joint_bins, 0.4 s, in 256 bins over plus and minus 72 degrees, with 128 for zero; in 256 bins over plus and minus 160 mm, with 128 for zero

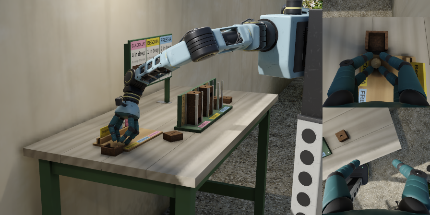R joints 81 104 -65 135 -85 88 -58, 353 -369 239, 25 0 -97, 1 -100 0, 69, tips 19 -43 131, 19 43 131, -19 92 115, -19 -92 115. L joints 86 97 -114 92 -121 74 28, 289 664 33, -18 47 -86, 93 36 0, 12, tips 19 14 131, 19 -14 131, -19 -14 131, -19 13 131. Torso joints 708. Base. Camera -868 1554 498, 71 -66 -24, -68 -73 0

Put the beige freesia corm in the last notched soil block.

128 128 128 128 128 128 128 158 128 128 128 128 128 128 128 128 128 128 128 128 126 126 128 131 123 132 134 29 128 128 128 128 128 128 128 128 128 128 129 129 128 128 128 128
